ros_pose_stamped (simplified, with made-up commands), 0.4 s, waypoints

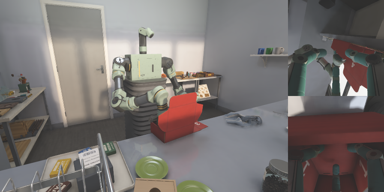R 520 -60 803, -1 25 -97, -88 46 12, 60, tips 0 -38 147, 33 19 147, -33 19 147. L 376 125 830, 33 -91 -26, 58 41 -70, 49, tips 0 33 147, 28 -16 146, -28 -16 147. Base. Camera 1175 -491 1238, -88 38 -27, 40 92 -2
right_pose: {position: {x: 0.5199, y: -0.0603, z: 0.8028}, orientation: {x: -0.508, y: 0.852, z: 0.110, w: 0.062}}
right_gripper: {position: 0.0600}
right_thumb: {thumb_x: 0.0000, thumb_y: -0.0383, thumb_z: 0.1466}
right_index: {index_x: 0.0327, index_y: 0.0187, index_z: 0.1466}
right_middle: {middle_x: -0.0330, middle_y: 0.0191, middle_z: 0.1469}
left_pose: {position: {x: 0.3757, y: 0.1253, z: 0.8297}, orientation: {x: 0.162, y: 0.778, z: -0.517, w: 0.319}}
left_gripper: {position: 0.0493}
left_thumb: {thumb_x: 0.0000, thumb_y: 0.0327, thumb_z: 0.1468}
left_index: {index_x: 0.0284, index_y: -0.0163, index_z: 0.1464}
left_middle: {middle_x: -0.0282, middle_y: -0.0162, middle_z: 0.1466}
base: {forward: 0.0000, left: 0.0000, turn_left: 0.000}

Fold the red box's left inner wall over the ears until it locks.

right_pose: {position: {x: 0.5181, y: -0.0602, z: 0.7920}, orientation: {x: -0.509, y: 0.851, z: 0.113, w: 0.064}}
right_gripper: {position: 0.0682}
right_thumb: {thumb_x: 0.0000, thumb_y: -0.0392, thumb_z: 0.1475}
right_index: {index_x: 0.0447, index_y: 0.0188, index_z: 0.1495}
right_middle: {middle_x: -0.0329, middle_y: 0.0185, middle_z: 0.1469}
left_pose: {position: {x: 0.3834, y: 0.1219, z: 0.7798}, orientation: {x: 0.018, y: 0.746, z: -0.568, w: 0.348}}
left_gripper: {position: 0.0501}
left_thumb: {thumb_x: 0.0000, thumb_y: 0.0330, thumb_z: 0.1469}
left_index: {index_x: 0.0289, index_y: -0.0165, index_z: 0.1465}
left_middle: {middle_x: -0.0287, middle_y: -0.0163, middle_z: 0.1467}
